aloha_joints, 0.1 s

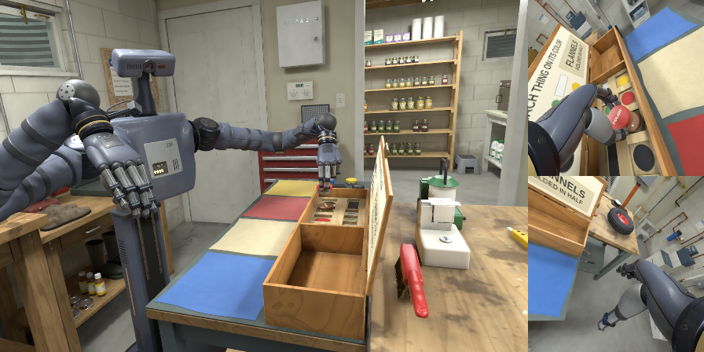R joints 65 65 -28 122 -108 104 -138, 469 -317 247, 0 0 -100, 100 0 0, 96, tips 15 -12 123, 21 106 124, 4 106 125, -13 107 122, -28 104 102. L joints 56 64 -41 96 98 -78 -34, 527 320 120, 0 0 -100, -51 86 0, 45, tips 15 -16 124, 24 -75 125, 6 -76 125, -10 -43 56, -22 -42 51. Torso joints 671. Base. Camera 1039 -618 432, -61 75 -25, 78 62 -7
[0.982, 1.120, -0.709, 1.676, 1.713, -1.369, -0.595, 0.47, 0.015, -0.016, 0.124, 0.024, -0.075, 0.125, 0.006, -0.076, 0.125, -0.010, -0.043, 0.056, -0.022, -0.042, 0.051, 1.137, 1.126, -0.486, 2.123, -1.884, 1.812, -2.412, 1.00, 0.015, -0.012, 0.123, 0.021, 0.106, 0.124, 0.004, 0.106, 0.125, -0.013, 0.107, 0.122, -0.028, 0.104, 0.102, 0.671, 0.000, 0.000, 0.000]

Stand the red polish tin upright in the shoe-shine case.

[1.043, 1.012, -0.753, 1.634, 1.690, -1.410, -0.622, 0.32, 0.016, -0.034, 0.121, 0.023, -0.067, 0.124, 0.006, -0.067, 0.123, -0.010, -0.043, 0.056, -0.021, -0.042, 0.051, 1.136, 1.127, -0.486, 2.123, -1.883, 1.811, -2.412, 1.00, 0.015, -0.012, 0.123, 0.021, 0.106, 0.124, 0.004, 0.106, 0.125, -0.013, 0.107, 0.122, -0.028, 0.104, 0.102, 0.672, 0.000, 0.000, 0.000]
